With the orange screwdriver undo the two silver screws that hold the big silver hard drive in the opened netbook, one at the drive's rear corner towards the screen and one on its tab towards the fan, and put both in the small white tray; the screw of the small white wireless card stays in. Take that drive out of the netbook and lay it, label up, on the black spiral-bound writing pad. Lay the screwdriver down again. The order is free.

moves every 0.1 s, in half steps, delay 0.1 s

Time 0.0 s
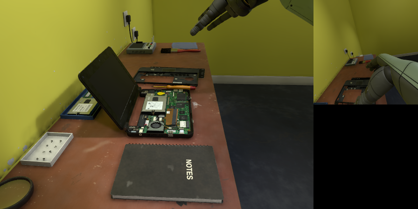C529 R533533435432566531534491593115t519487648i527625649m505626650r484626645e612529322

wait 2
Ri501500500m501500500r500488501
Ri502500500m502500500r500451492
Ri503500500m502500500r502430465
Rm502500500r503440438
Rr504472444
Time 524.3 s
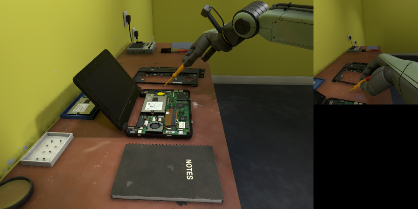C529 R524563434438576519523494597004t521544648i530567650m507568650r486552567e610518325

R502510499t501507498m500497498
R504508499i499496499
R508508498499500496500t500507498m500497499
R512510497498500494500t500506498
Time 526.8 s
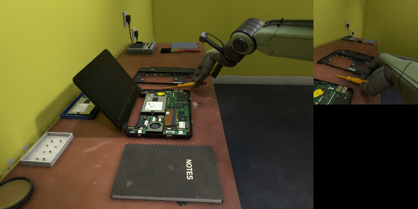C529 R534581432456589516521493597007t521542648i531566650m509570650r486552567e609518326

R502514499
R502512499501500496500
R502512499500500494500
R500508500498500494500
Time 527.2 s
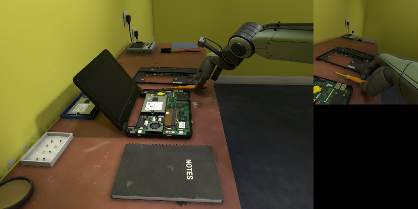C529 R534584432459590516521493597008t521542648i531567650m509570650r486552567e608518327

R500504500499500496500t499506499m500496498
Rt500502500i500499500m500499500
R500502500499500498500t500500499i500501500m500501500
Rt500500499
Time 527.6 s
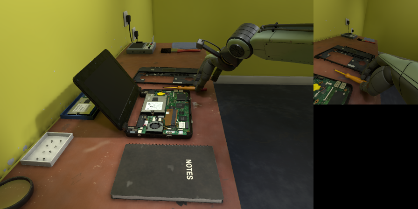C529 R534585432461591515521493597009t521541649i531567650m509571651r486552567e608518328

Rt500499500i500501500m500501500
Ri500502500m500501500
Rt500497500i500504500m500503500
Rt500494500i500509500m500507500r500499503
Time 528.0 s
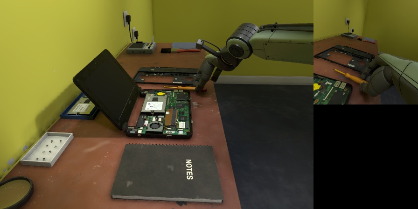C529 R534585432462591515521493597011t521540649i531569650m509572651r486552567e607518328

Rt499490500i500512500m500509500r500499506
Rt499493500r500499506
Rr500499507
Rm499501499r500499506
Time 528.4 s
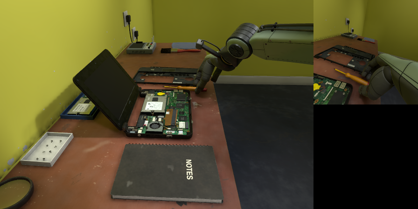C529 R534585432462591515521493597031t520531649i531580650m509581650r487551573e607518328

Rr500498505
hold
hold
Rr500500501
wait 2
R500494500
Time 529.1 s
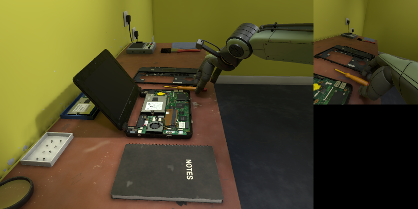C529 R534585432462591515521493597032t520531648i531581650m508581650r487548580e607518328

R500486500
R500474500
R498466499499500496500
R494460500496498491500
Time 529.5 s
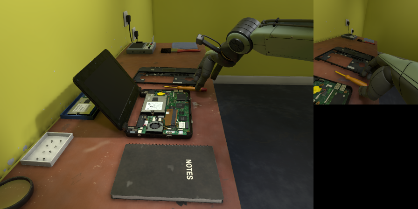C529 R534581432462591515521493597032t520531648i531581650m508581650r487549580e608518328

R490458501494496485500
R488462503493496481500
R488466503493496479500
R490474501494496483500
